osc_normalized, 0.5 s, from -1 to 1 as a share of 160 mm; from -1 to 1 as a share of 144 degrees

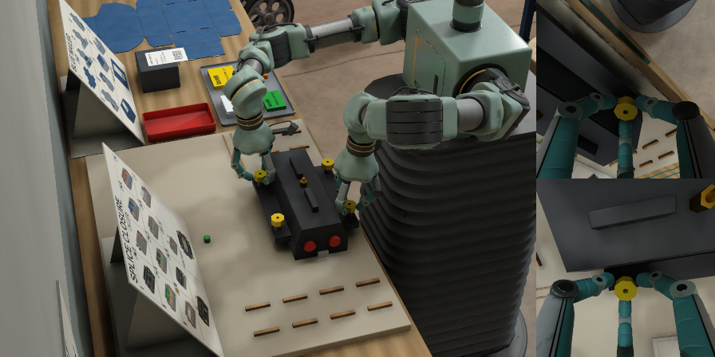R 502 1 99, -11 0 -99, 64 76 -8, 33, tips 0 -25 146, 21 12 146, -21 11 145. L 341 164 100, 12 0 -99, -95 31 -11, 31, tips 0 23 145, 20 -11 146, -21 -12 147. Base. Camera 844 1470 1291, -19 -76 -62, -97 26 -2

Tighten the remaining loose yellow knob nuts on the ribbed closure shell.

[0.015, 0.003, 0.062, 0.042, 0.001, 0.371, 0.51, 0.000, 0.000, 0.000, 0.000, 0.000, 0.000, 0.000, 0.000, 0.000, -0.014, -0.001, 0.064, -0.047, 0.000, 0.387, 0.55, 0.000, 0.009, 0.003, 0.010, -0.007, 0.001, 0.000, 0.000, 0.000, 0.000, 0.000, 0.000]
